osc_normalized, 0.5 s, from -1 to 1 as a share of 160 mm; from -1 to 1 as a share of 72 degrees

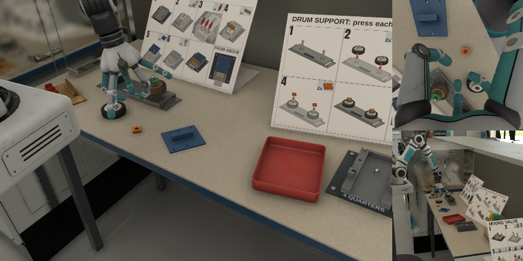R 461 24 956, 1 -22 -98, 13 97 -22, 46, tips 0 -31 132, 111 -36 131, 18 25 133, -18 26 132, -111 -36 131. Camera -155 -517 1402, 71 41 -58, 47 -88 -6

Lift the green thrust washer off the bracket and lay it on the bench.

[0.559, 0.158, 0.141, 0.128, -0.079, 0.012, 0.41, 0.000, 0.000, 0.000, 0.000, 0.000, 0.000, 0.000, 0.000, 0.000, 0.000, 0.000, 0.000, 0.000, 0.000, 0.000]
